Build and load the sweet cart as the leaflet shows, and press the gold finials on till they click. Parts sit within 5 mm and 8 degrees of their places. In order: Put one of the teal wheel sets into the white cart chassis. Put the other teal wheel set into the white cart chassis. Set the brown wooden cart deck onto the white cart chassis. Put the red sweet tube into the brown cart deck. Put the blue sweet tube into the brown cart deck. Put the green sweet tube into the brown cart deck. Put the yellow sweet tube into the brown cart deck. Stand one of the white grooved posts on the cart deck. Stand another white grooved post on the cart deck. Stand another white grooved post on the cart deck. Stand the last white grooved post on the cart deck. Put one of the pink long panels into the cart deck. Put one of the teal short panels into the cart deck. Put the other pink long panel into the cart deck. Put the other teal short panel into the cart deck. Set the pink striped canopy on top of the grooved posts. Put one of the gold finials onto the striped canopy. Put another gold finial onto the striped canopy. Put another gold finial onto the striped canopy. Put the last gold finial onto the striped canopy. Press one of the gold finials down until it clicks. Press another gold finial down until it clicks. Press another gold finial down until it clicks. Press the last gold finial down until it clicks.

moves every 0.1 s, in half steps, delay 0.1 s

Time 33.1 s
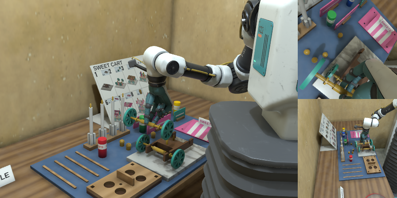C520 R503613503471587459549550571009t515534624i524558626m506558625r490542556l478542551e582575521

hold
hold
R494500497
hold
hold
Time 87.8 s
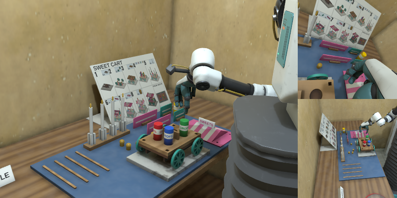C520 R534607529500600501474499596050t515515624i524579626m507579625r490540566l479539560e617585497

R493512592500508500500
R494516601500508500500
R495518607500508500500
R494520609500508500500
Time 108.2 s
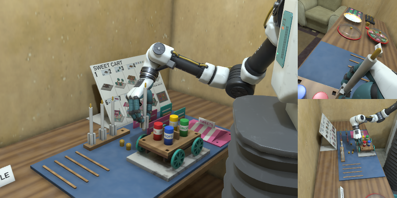C520 R499612506520596480428500430017t516531624i524563625m507563625r490543556l478542551e580577511

R501504484t502517495
hold
hold
hold
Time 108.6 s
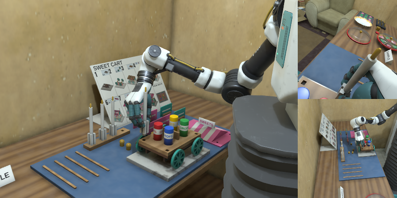C520 R499613502522596482436500424017t516532624i524563625m507563625r490543556l478542551e577580507

hold
hold
R500498498
hold
hold
R500498498
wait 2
R500506498500498500500
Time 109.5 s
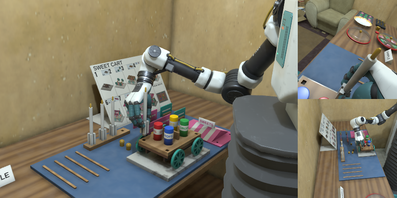C520 R499614502522596482435500424017t516532624i524564625m507563625r490543556l478542551e577580507

R501518496500496500500
R501524496
R500522498
R500520498
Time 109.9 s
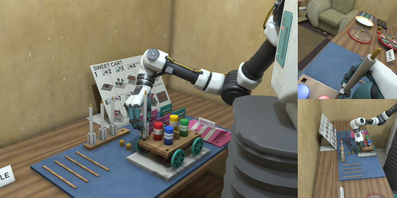C520 R499617502522596482437500423017t516532624i524564625m507563625r490543556l478542551e576581506

R502516498
R502510498
hold
hold
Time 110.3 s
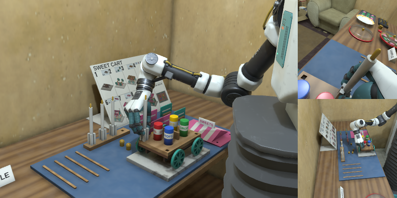C520 R499621502522596482437500423017t516532624i524564625m507563625r490543556l478542551e576581505

Rt502513496i499494498m499494497
Rt501504499i500498499m500498499
Rt500499500i500501500m500501500
Rt500497500i500503500m500503500
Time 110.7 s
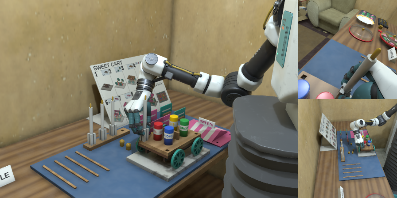C520 R499621502522596482437500423017t516531624i524564625m506564625r490543556l478542551e576581505

Rt500495500i500505500m500505500
Rt499493500i500506500m500506500r500498504l500498504
Rt499495500i500502500m500503500r500499504l500499503
Rr500498507l501498505
